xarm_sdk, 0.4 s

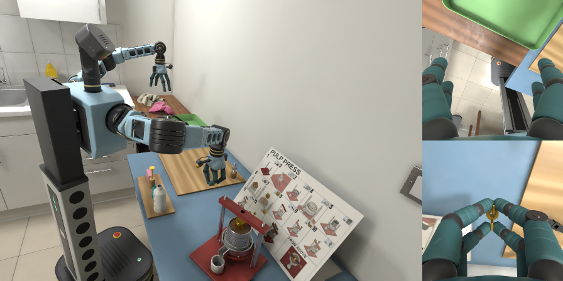R 307 -456 907, 0 0 -100, 26 97 0, 0, tips 19 -6 131, 19 8 131, -19 6 130, -19 -9 130. L 536 199 1132, 0 0 -100, 0 -100 0, 112, tips 19 66 131, 19 -66 131, -19 -66 131, -19 66 131. Base. Camera -354 -947 1508, 70 56 -45, 66 -75 10
right.set_servo_cartesian([307.3, -455.7, 907.5, 179.9, 0.1, 164.9])
right.set_gripper_position(0)
right.move_thumb(18.6, -6.0, 130.7)
right.move_index(18.6, 8.4, 130.9)
right.move_middle(-18.6, 5.7, 130.4)
right.move_ring(-18.6, -9.0, 130.1)
left.set_servo_cartesian([535.7, 198.6, 1131.9, -179.9, 0.2, 0.0])
left.set_gripper_position(850)
left.move_thumb(18.6, 66.1, 131.0)
left.move_index(18.6, -66.1, 131.0)
left.move_middle(-18.6, -66.1, 131.0)
left.move_ring(-18.6, 66.1, 131.0)
base.move(0.0, 0.0, 0.0)

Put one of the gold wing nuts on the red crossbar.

right.set_servo_cartesian([251.6, -570.2, 988.1, 180.0, -0.2, 166.0])
right.move_thumb(18.5, 6.4, 124.8)
right.move_index(18.6, -11.0, 121.1)
right.move_middle(-18.6, -11.7, 120.5)
right.move_ring(-18.6, 6.7, 122.2)
left.set_servo_cartesian([536.2, 198.7, 1131.7, -179.9, 0.2, 0.0])
base.move(0.0, 0.1, 0.0)
